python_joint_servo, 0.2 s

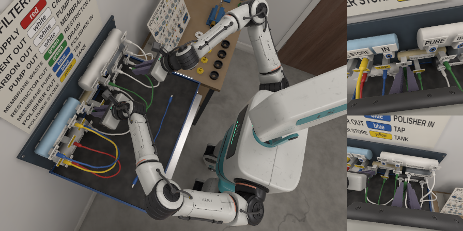R joints 135 26 -114 100 86 -67 -105, 588 -98 249, 70 0 -71, 0 -100 0, 12. L joints 120 18 -121 83 77 -54 -106, 688 97 145, 70 0 -71, 0 -100 0, 12. Torso joints 392. Base. Camera 342 350 1030, 5 -38 -92, -93 -36 10
right.servo_j([2.362, 0.449, -1.985, 1.752, 1.501, -1.165, -1.831])
right.gripper.move(0.012)
left.servo_j([2.088, 0.312, -2.112, 1.448, 1.348, -0.940, -1.857])
left.gripper.move(0.012)
torso.move(0.392)
base.move(0.000, 0.000, 0.000)

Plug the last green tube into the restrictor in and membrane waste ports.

right.servo_j([2.361, 0.449, -1.985, 1.750, 1.501, -1.164, -1.833])
right.gripper.move(0.000)
left.servo_j([2.090, 0.313, -2.112, 1.452, 1.347, -0.941, -1.854])
left.gripper.move(0.027)
